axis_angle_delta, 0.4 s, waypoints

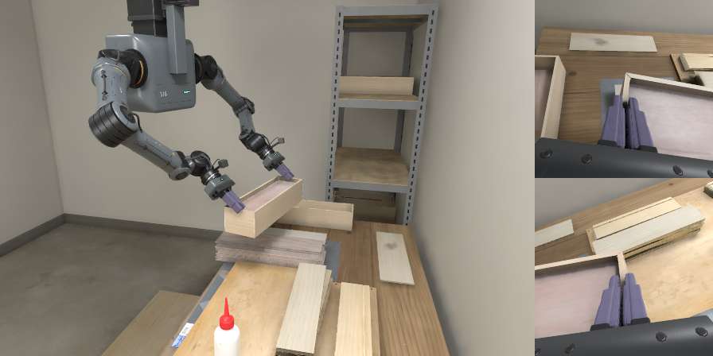R 459 -160 279, 78 0 -63, 0 -100 0, 7. L 460 257 279, 78 0 -63, 0 -100 0, 7. Base. Camera 1063 -1162 731, -43 86 -29, 89 45 1

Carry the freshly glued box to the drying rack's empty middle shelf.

right position: 0.1 0.0 0.1; rotation: 0.11 -0.79 -0.61 0.1; gripper: 0.0
left position: 0.0 -0.1 0.1; rotation: -0.18 -0.34 -0.93 0.3; gripper: 0.0
base: -3.3 11.9 1.9
